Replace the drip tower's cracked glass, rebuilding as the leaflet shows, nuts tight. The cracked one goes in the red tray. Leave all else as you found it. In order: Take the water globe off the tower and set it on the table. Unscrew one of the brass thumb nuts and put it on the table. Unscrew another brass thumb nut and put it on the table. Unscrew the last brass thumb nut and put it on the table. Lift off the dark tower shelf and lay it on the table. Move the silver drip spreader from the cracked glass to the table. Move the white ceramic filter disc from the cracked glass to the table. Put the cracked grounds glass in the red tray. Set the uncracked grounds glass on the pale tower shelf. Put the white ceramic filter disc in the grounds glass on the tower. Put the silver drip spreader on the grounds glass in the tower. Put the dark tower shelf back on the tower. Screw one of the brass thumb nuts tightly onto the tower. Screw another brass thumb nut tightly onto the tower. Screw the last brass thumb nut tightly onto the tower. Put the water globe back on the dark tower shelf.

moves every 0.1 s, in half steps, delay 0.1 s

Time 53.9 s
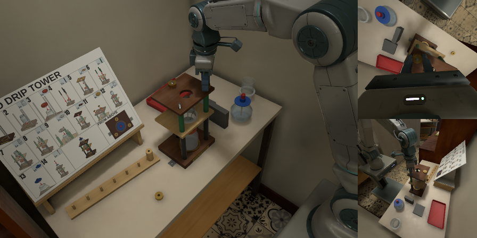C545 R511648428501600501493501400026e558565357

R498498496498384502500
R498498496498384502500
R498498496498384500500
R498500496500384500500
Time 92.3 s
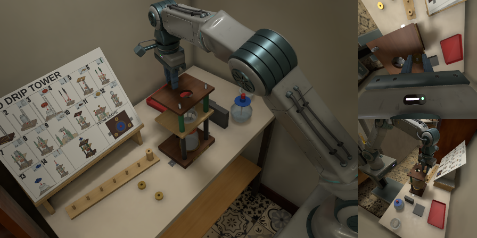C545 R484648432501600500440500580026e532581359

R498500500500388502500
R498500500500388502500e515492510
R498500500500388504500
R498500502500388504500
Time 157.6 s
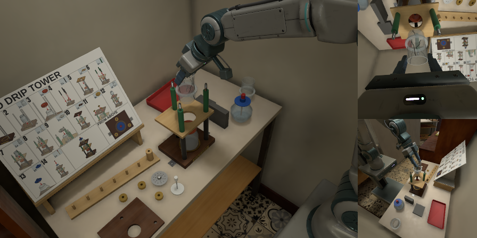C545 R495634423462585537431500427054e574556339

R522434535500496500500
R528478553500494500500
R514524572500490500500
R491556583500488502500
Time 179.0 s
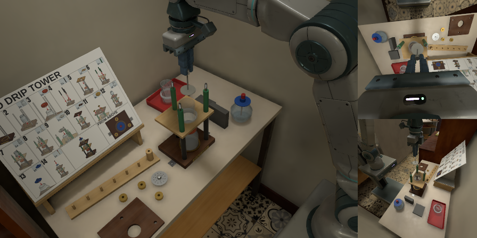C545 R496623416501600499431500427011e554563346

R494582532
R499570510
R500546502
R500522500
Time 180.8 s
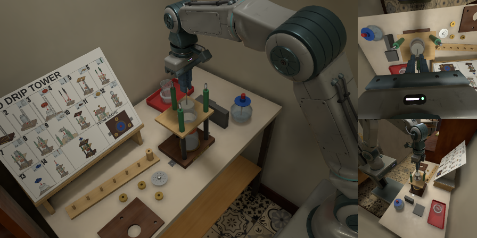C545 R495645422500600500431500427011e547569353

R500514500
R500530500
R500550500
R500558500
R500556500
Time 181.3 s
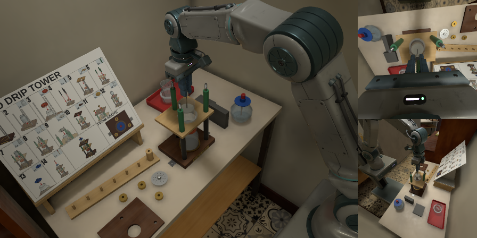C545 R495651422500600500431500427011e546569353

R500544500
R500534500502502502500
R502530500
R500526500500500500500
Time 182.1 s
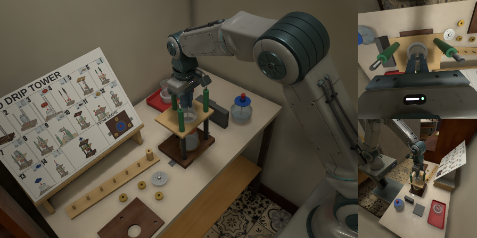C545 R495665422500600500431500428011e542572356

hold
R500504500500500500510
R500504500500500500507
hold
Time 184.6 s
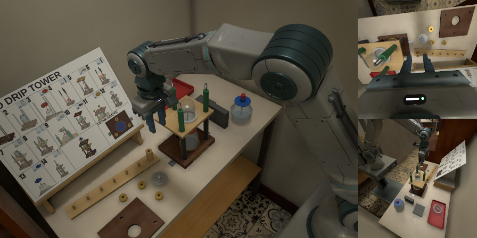C545 R473660394500600500431500428030e539570342

R488610485
R488610485
R488610485
R489604487
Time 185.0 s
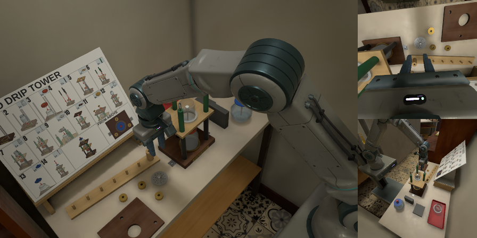C545 R470682391500600500431500428030e531576343

R489594487
R493568491500498500500
R495544493
R498520496
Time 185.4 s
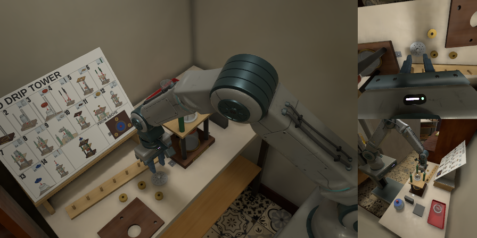C545 R469699388501600500432500427030e523584345

hold
hold
hold
hold
R500514502
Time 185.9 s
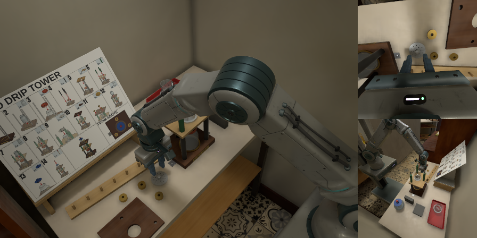C545 R468701388500600500432500427030e522585346

R500528502
R500544502
R500546502e479526506
R500542500e481524504
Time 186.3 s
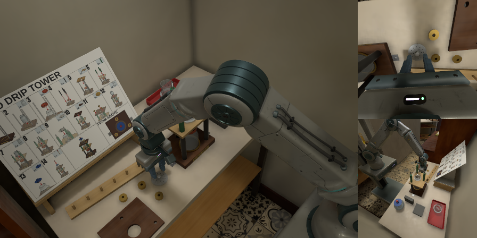C545 R468707388500600500432500427030e520588347

R498530500e487516505
R500514500e496508504
Re500502502
hold
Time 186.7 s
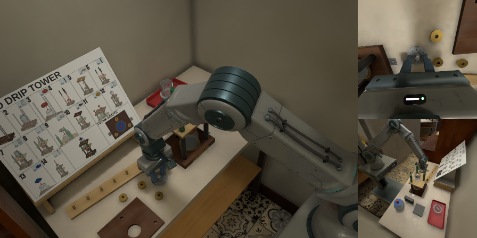C545 R468713388500600500432500427030e517592348

hold
R500500500500500500470
hold
hold
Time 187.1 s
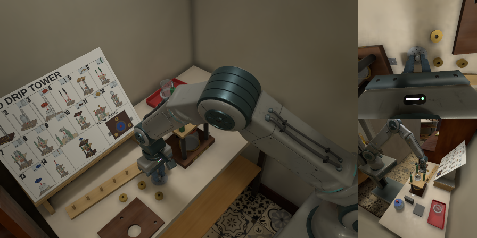C545 R468713388500600500432500427018e517592348

hold
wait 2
R502488500
R502470500
R502440502
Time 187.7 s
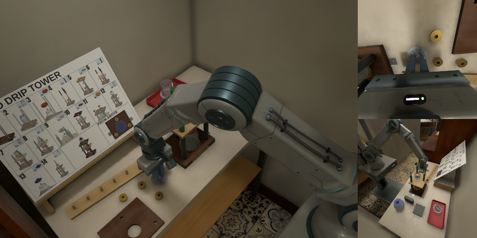C545 R468711388500600500432500427011e517591348

R503416506
R509398511
R514392516
R516390520
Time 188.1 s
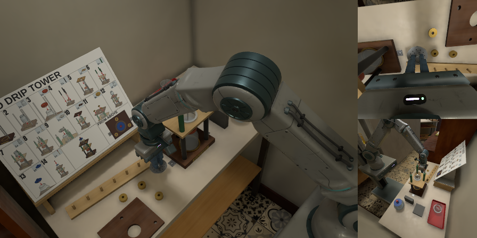C545 R469694390500600500432500427011e524583346

R518392522e544460489
R518392522e542464489
R516392520e541468491
R516392522e539470496
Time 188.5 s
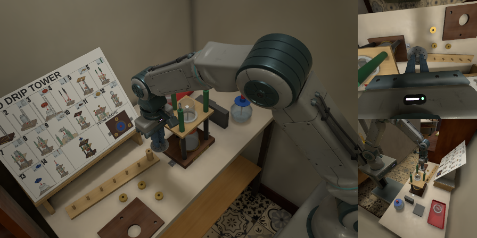C545 R473671394500600500432500427011e533575343

R518392522e536474498
R520392522e534478500
R521394527e530484501
R528400535
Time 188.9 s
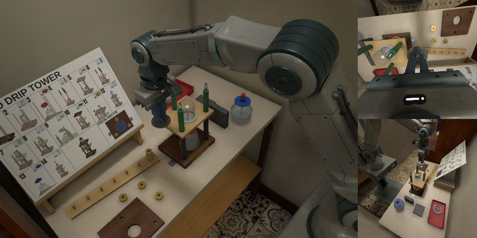C545 R476652398500600500432500427011e541569343

R539414549500502500500
R551444564
R560478577
R562514579
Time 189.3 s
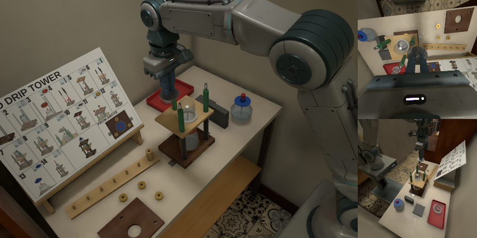C545 R485634409500600500431500428011e546567346

R558542573
R539568549500500500500
R519580524
R503568506
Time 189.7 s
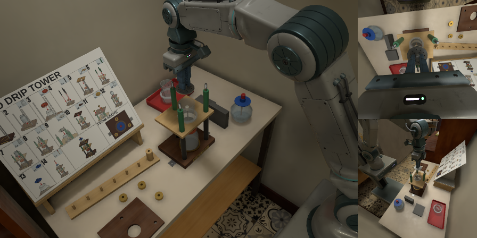C545 R495644422500600499431500428011e547568352

R502544500
R500522500
hold
hold
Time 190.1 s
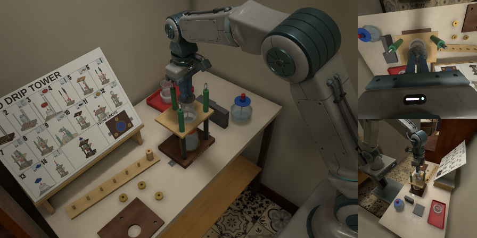C545 R495652423500600500431500428011e545570354

hold
hold
R500508500
R500516500500500502500
R500520500
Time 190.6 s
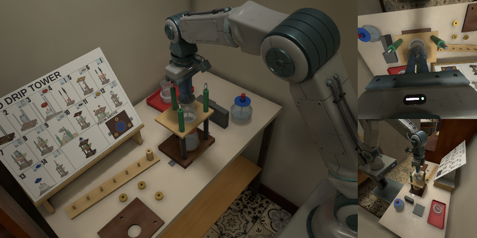C545 R495653423500600500431500428011e545570354

R502518500
R500516500
R500512500
R500506500
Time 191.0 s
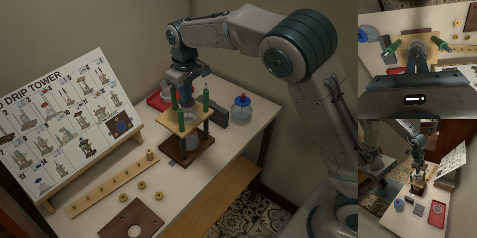C545 R495657423499600500431499428011e544570354

hold
R500502500
hold
R500502500500500500519
hold
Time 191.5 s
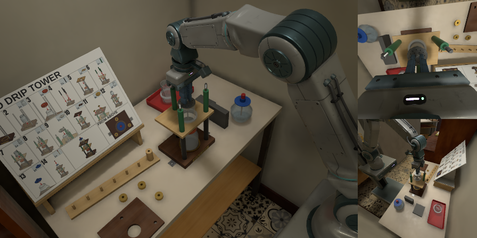C545 R495657423500600500431500428017e544570354

hold
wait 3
R500486500
R500468500
R500446500
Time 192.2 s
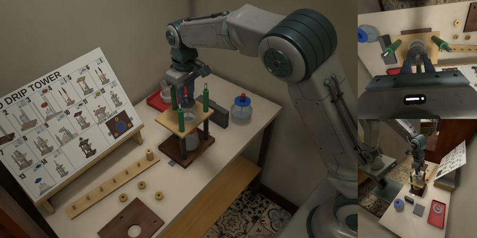C545 R495656423500600500431500428030e544570354

R500432496
R504428480500508500500
R507436458500516500500
R504466428500530500500e526472447
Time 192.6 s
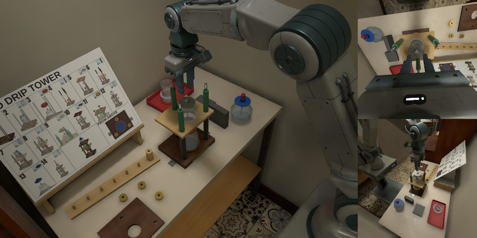C545 R495643420499600500428500430030e548568352

R494504407498540498500
R474540405498548498500
R457558417500550498540
R444570425500548500540
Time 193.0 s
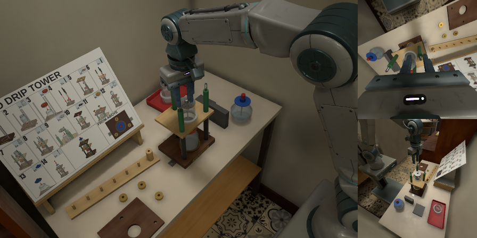C545 R493645403500600500412500453030e552563342

R437574431500546500537
R435576434498546500500
R435574436498546500500
R435574436500544500500
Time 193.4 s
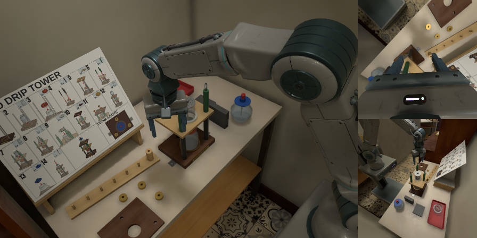C545 R480660388500600500401500485076e544566336

R435574436500544500500
R435574436500546500500
R434574438500546500500e436546463
R435574436500544500500
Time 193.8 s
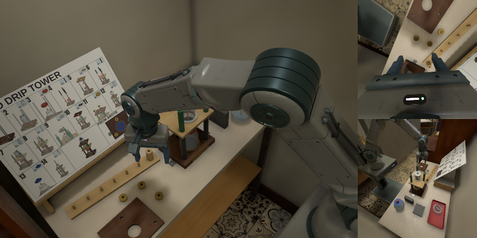C545 R467675375500600500401500517076e532573331

R435574436500544500500
R435574436500544500500
R434572438500544500500
R436572441500544500500
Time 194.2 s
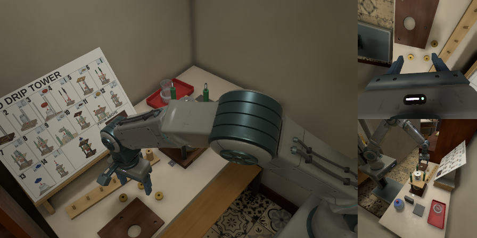C545 R454690362500600500411500546076e520585323

R444566445500540500500
R459548457500530502500
R473530473500520502500
R487514489
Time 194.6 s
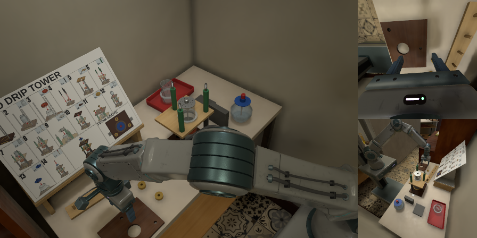C545 R443702352500600500425500567076e510597317

hold
R500500500
hold
hold
R500514500
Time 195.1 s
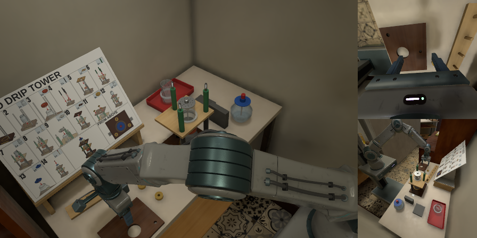C545 R442703351500600500427500568076e509599316

R500530500
R500544502
R500546502500498500500
R500542502
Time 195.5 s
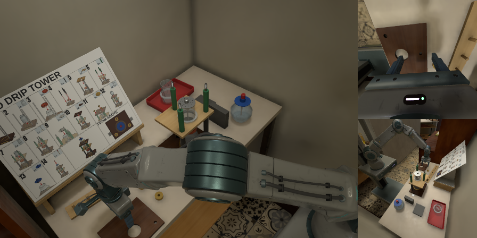C545 R442708351500600500427500568076e508601316

R498530500
R500516500
hold
hold
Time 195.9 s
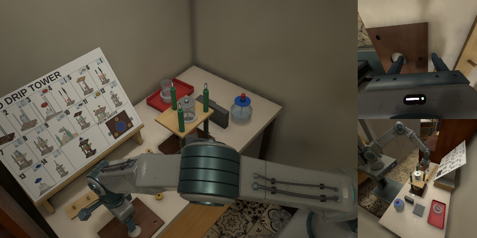C545 R442715351500600500426500568076e505605317

hold
R500500500500500500460
R500500500500500500460
R500500500500500500460
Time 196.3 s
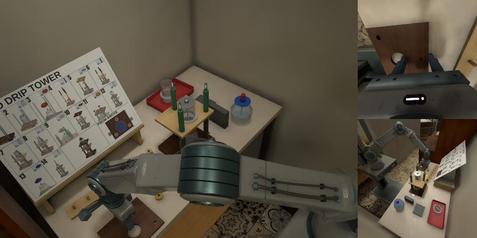C545 R442715351500600500426500568059e506605317

R500500500500500500490
R500500500500500500490
R500500500500500500490
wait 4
R500484500
R502466502
R505434509
R512412519
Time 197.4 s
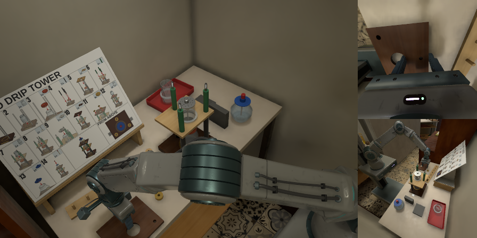C545 R442712351500600500426500568059e506603317

R520398534e536446506
R529398550
R532402558
R534402560
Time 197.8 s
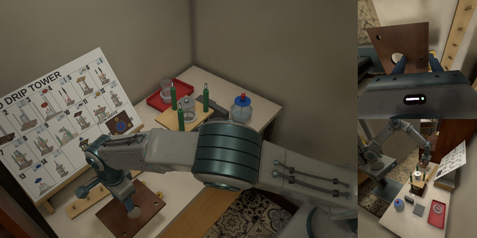C545 R446693357500600500426500568059e513593318

R535402562
R534402560
R534402560
R534402560
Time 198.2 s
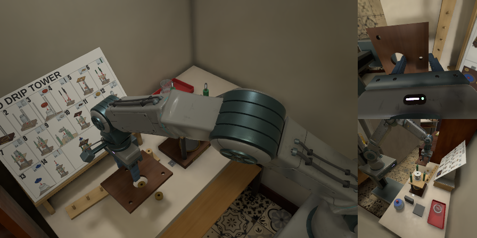C545 R452673370500600500427500568059e521583324

R534402560500502500500
R535404562
R537408565
R539412569
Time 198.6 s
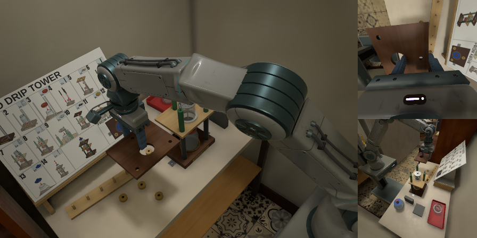C545 R459653382500600500427500569059e528577330

R544424577
R549440588e510496539
R554464597e505502545
R555482601e504508551
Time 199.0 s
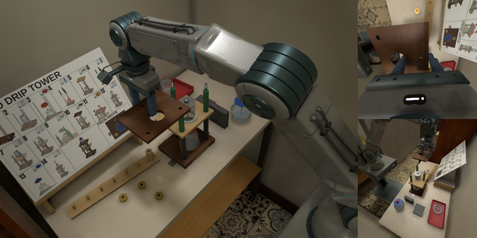C545 R468638398500600500427500569059e532574337

R557500603e504512555
R557510601500502500500e502516557
R554518595e500518554
R547518584
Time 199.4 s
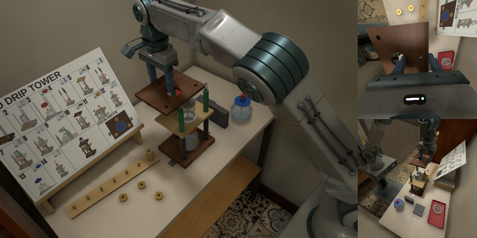C545 R479636419500600500427500569059e532576348

R530520554
R515522526
R504516504
hold
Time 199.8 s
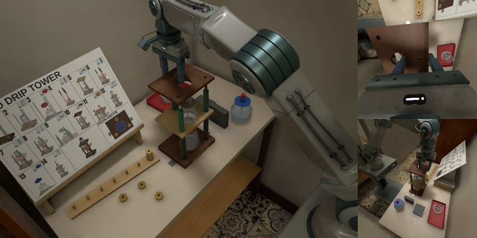C545 R486641431500600500428500569059e532579356

R500500500
hold
hold
R500506500
R500514500500500502500
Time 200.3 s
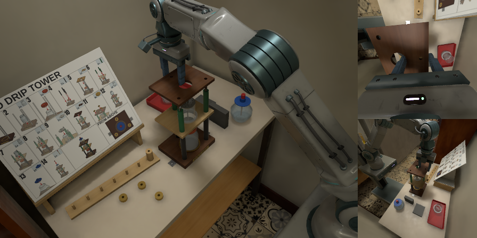C545 R486642431500600500428500569059e532579356

R500520500
R502520500
R500520500
R500518500
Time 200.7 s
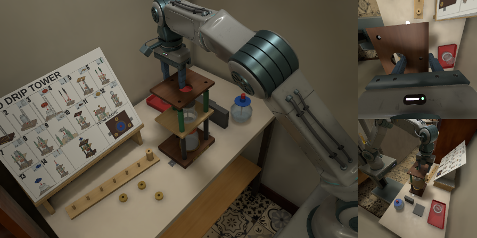C545 R486646431500600500428500569059e532580356

R500510500
hold
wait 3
R500502500
R500506500
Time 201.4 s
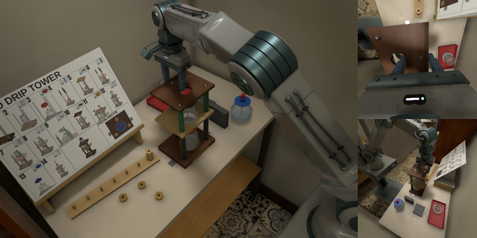C545 R486647431500600500428500569059e532580356

R500512500
R500514500
R500518500
R500514500
